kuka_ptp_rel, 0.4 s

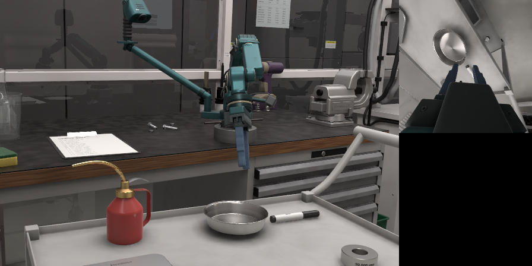R joints -15 52 68 7 36 105, 456 95 951, 38 17 -91, -92 12 -36, 36. Camera 1600 242 1244, -96 -22 -19, -23 97 3

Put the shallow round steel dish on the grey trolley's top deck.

PTP_REL {A1 -0.03, A2 -0.31, A3 0.28, A4 -0.02, A5 0.03, A6 0.05}
